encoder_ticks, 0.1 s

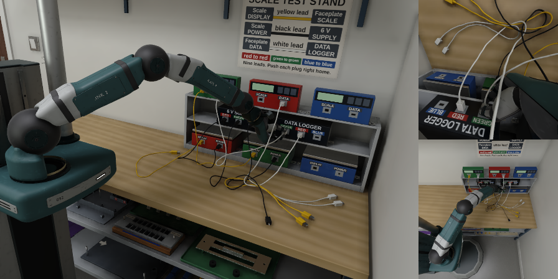R joints -57 56 63 13 -171, 524 680 182, 62 78 -10, -15 -1 -99, 1, tips 14 35 125, 16 58 126, 7 45 63. Torso joints 638. Base. Camera 742 -445 584, -39 84 -37, 89 44 5
1399,2687,2768,2195,100,1,14,35,125,16,58,126,7,45,63,638,0,0,2048

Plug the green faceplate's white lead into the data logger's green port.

1395,2697,2749,2202,101,0,16,51,120,19,42,120,7,45,63,638,0,0,2048
